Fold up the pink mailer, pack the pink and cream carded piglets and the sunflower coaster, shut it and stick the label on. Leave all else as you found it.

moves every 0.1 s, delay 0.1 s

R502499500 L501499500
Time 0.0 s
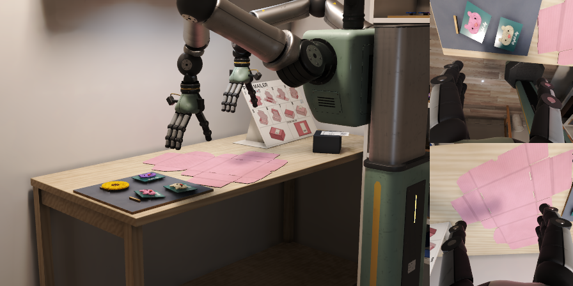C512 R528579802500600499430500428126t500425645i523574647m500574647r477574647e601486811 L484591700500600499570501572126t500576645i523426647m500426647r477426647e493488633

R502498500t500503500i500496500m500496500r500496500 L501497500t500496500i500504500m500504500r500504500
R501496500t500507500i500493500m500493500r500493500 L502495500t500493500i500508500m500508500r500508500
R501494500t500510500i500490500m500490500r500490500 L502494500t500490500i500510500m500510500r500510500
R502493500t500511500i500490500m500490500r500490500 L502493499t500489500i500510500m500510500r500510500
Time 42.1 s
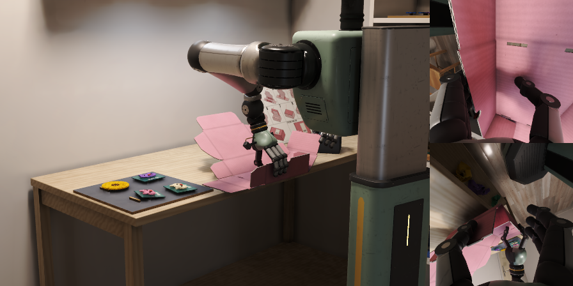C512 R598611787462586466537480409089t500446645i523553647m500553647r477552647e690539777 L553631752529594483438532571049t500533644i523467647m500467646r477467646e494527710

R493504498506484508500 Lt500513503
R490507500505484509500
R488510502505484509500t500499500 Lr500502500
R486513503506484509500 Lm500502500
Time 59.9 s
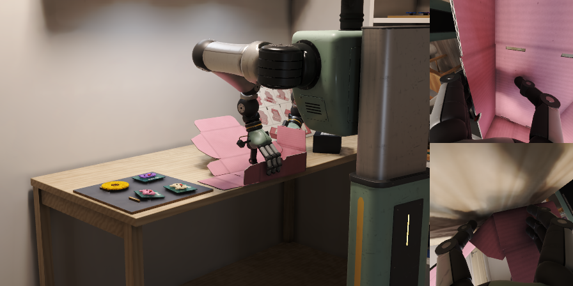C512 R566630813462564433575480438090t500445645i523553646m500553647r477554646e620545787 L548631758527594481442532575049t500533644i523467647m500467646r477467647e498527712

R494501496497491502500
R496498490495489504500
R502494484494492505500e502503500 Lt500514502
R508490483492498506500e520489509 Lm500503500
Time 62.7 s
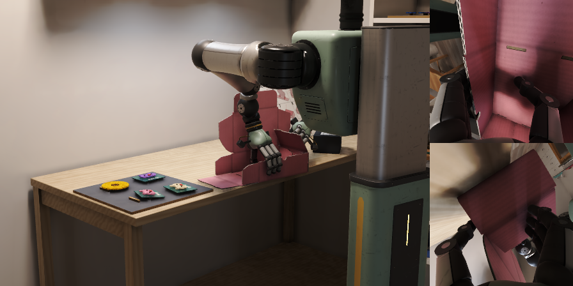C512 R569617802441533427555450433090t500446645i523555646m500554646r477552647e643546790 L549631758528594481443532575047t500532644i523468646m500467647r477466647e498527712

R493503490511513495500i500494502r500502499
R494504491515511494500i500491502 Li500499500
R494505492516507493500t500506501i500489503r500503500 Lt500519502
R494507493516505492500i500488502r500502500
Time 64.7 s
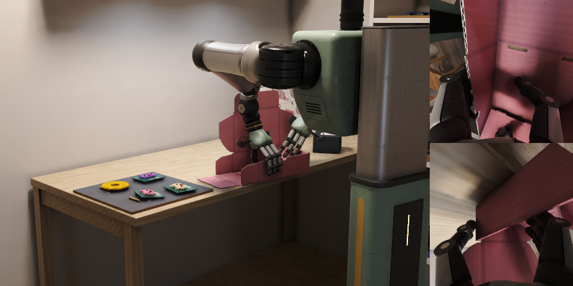C512 R568623796445583491496487401090t500444645i523548647m500552646r477553647e677547782 L549631757528594481443532576048t500532644i523467646m500467646r477466647e498527712

R500501495501503485500i500501500m500495500r500495500
R500501496500506484500t500502501m500495500r500495500 Lm500502500
R499502497500508483500m500495500r500495500
R499502497500509484500m500495500r500495500e463493510
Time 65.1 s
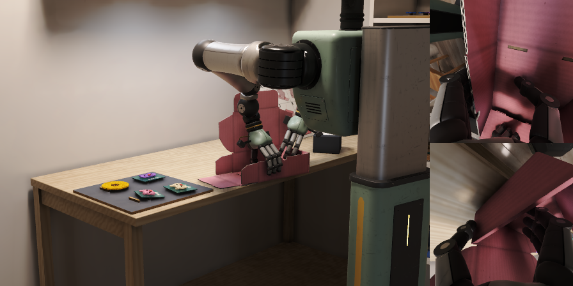C512 R568623794466594495486489402083t500445645i523549646m500546646r477546647e662545787 L549631757528594481443532576048t500533644i523467646m500467646r477467647e498527712

R500502497500509486500t500501500m500495500r500495500e465486509 Lr500510497
R501502496500509487500m500495500r500495500
R501501496500509487500m500495500r500495500e469486505
R502501496500510489500m500495500r500495500e473483504
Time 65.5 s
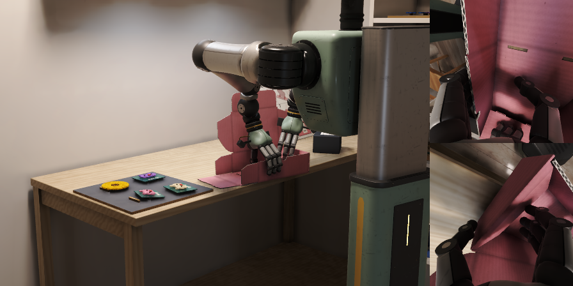C512 R569624793483599497473493404077t500446645i523549646m500541646r477541647e652542790 L549631757528594481443532576048t500533644i523467646m500467647r477467646e498527712

R502501496500511492500m500495500r500495500e478484503
R502502495500512494500m500495500r500495500e483487502 Lr500510498
R502501496501513494500m500495500r500495500e485487501 Lt500520501e504505502
R503501496501514496500m500501500r500495500e489488501 Lm500501500
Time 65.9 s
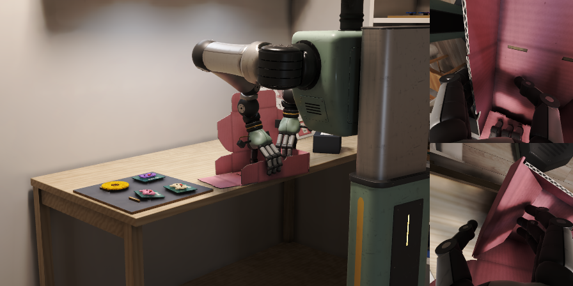C512 R570625791496600499456497410072t500446645i523549646m500536646r477535647e643535791 L549631758528594481443532576047t500532644i523467646m500468647r477467646e498527712

R504501496500516498500m500501500r500495500e497490500
R505502495500519499500r500495500e499489500
R505501496500522500500r500495500e500486500 Lt500520502e503506502
R503502499500524500500t500505500i500499500r500499500e499486500 Lm500499500r500509499
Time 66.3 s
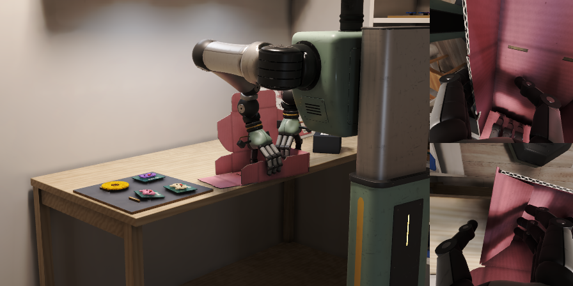C512 R573626789500600499432500426072t500446645i523549646m500536646r477531647e641528791 L549631757528594481443532576048t500533644i523467646m500468647r477468646e498526712

R502504503500524500500t500510500i500496500m500497500r500496499
R501504503500514500500t500510500 Lt500519502
R503504502500499500500t500508500m500497500r500495499
R504504500500493500500t500506500i500497500m500497500r500494499 Lr500508498
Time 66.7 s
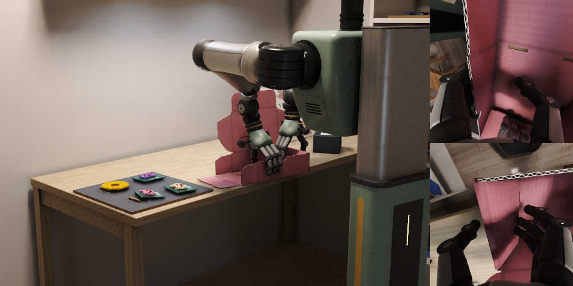C512 R574627790500600499416499446062t500454645i523546646m500534646r477531647e642527791 L549631757528594481443533576048t500533644i523467646m500467647r477468647e498526712

R504504500t500505500i500497500m500496500r500493499
R503504501t500504500i500496500m500496500r500493499
R503505502t500504499i500496500m500496499r500492499
R503505502t500504499i500496500m500496499r500492499 Lt500519503
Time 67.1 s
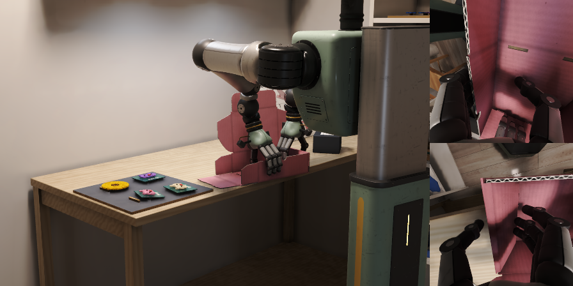C512 R575628790499600499419499441054t500459645i523544646m500531646r477528646e642528791 L549631757528594481443533576048t500533644i523467646m500467647r477468646e498526712

R503504502t500504500i500496500m500496500
R503503501501499500500t500504500i500496500m500496500r500493500 Lr500507499
R502502500502500501500t500504500i500496500m500496500r500493500 Lt500519502
R501501500502500501500t500505500i500496500m500496500r500492500 Lt500519502
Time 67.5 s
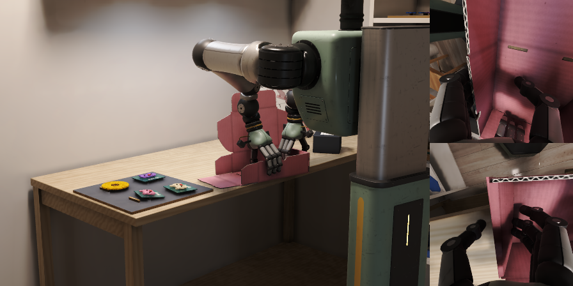C512 R576630791499600500419499441046t500463644i523539646m500526646r477524646e643528791 L549631758528594481443532576048t500533644i523467646m500467647r477467647e498526712

R501501500503500501500t500506500i500496500m500495500r500491499
R501501500502500501500t500506499i500496499r500491498e502498500
Rt500505499m500495499r500491498e500497500
Rt500507499i500494500m500492499r500488498
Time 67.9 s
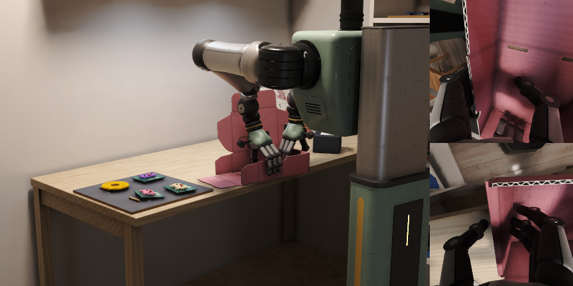C512 R576630791497600503419499441038t500468644i523535646m500524646r477522647e645528791 L549631758528594481443532576048t500533644i523467646m500467647r477467647e498526712

Rt500507499i500494500m500491499r500487498
Rt500508498i500494500m500491498r500486497
Rt500507498i500495499m500491498r500486496
Rt500506499i500496500m500491498 Lr500508498
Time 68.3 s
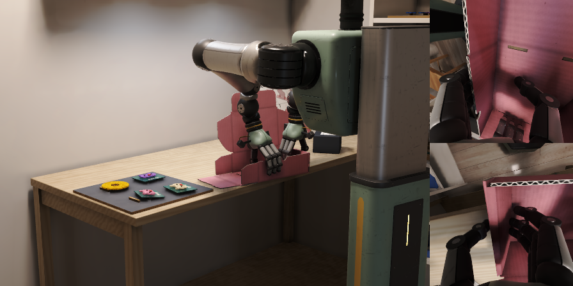C512 R575630791496600503420499441028t500475643i523529646m500521647r477519647e645528791 L549631758528594481443532576048t500533644i523467646m500467647r477467647e498526712

Rt500507498i500494499m500489497r500484496
Rt500506499
Rt500506498m500489497
Rt500507498i500498500m500489497r500484495
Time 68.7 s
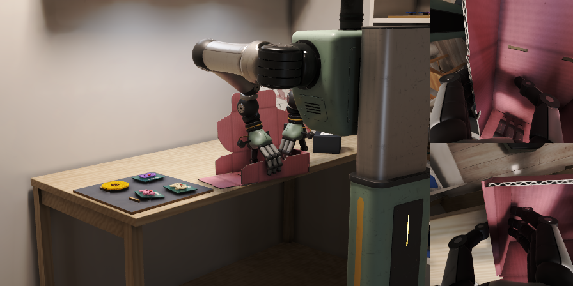C512 R575630790496600503420499440021t500480642i523523645m500519646r477517648e645528791 L549631758528594481443532576048t500533644i523467646m500467647r477467647e498526712

Ri500498500m500488497r500483495
Rt500508497r500483494
Rt500509497i500498499r500482494
Rt500510497m500487496 Lr500507498
Rt500511496i500498499
Rm500486495r500481493
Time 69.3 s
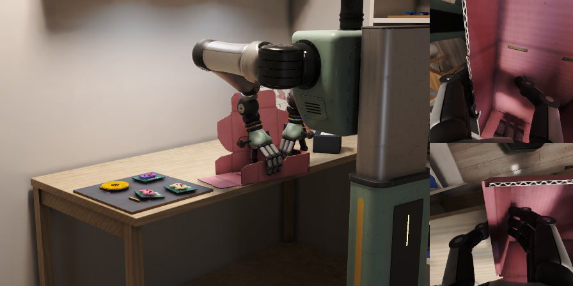C512 R575629790496600503420499440020t500481642i523521645m500518647r477517648e645528791 L549631758528594481443532576048t500533644i523467646m500467647r477467647e498526712

Rt500512495i500497500
Rr500480493
Rt500513494i500497499m500485494r500480492 Lt500519501
Rt500514494i500497499
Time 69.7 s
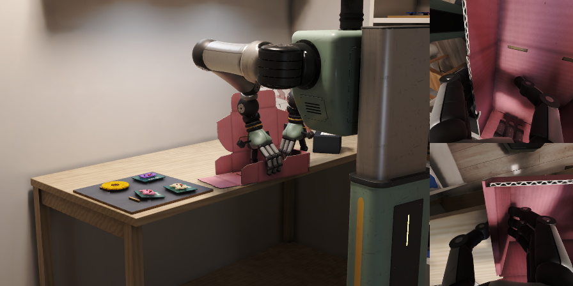C512 R575629790496600503420499440020t500481642i523520645m500518647r477517648e645528791 L549631758528594481443532576048t500533644i523467646m500467647r477467646e498526712

Rt500514494i500497499r500480492
Rt500517493i500494499m500483495r500478492
Rt500517493i500493499
Rt500518492i500494498m500484495r500479492 Lr500507499
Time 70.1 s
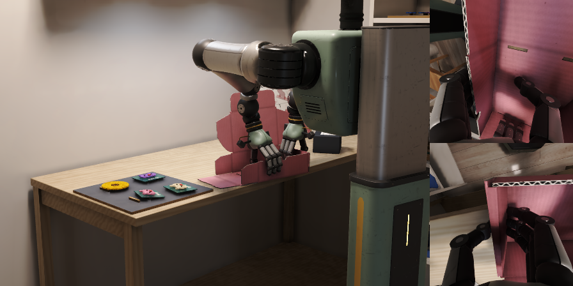C512 R576630791497600503420499440013t500484641i523517644m500514645r477513647e645528791 L549631758528594481443532576048t500533644i523467646m500467647r477467646e498526712

Rt500519492i500494499m500485495r500480493
Rt500519492i500495499r500482494 Lt500519502
Rt500519490m500487495r500481492 Lr500508499
Rt500521489i500495498m500485494r500479491
